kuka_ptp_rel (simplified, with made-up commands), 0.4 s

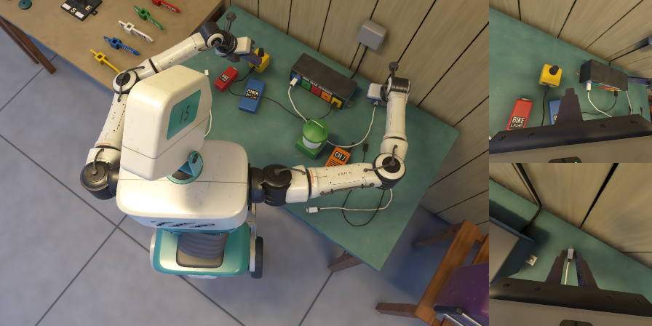R joints 67 83 -73 74 -92 64 3, 478 -637 803, 33 -7 -94, -21 -98 0, 26. L joints 85 -2 -76 60 -96 64 48, 575 -179 914, 21 -55 -81, -25 -83 50, 0. Torso joints 275. Base. Camera -240 -192 2095, 33 4 -94, 4 -100 -3

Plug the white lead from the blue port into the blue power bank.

R: PTP_REL {A1 -0.48, A2 -0.74, A3 -0.19, A4 -0.97, A5 0.06, A6 -0.71, A7 -0.28}
L: PTP_REL {A1 -0.01, A2 -0.03, A3 0.00, A4 -0.08, A5 0.02, A6 0.00, A7 -0.05}
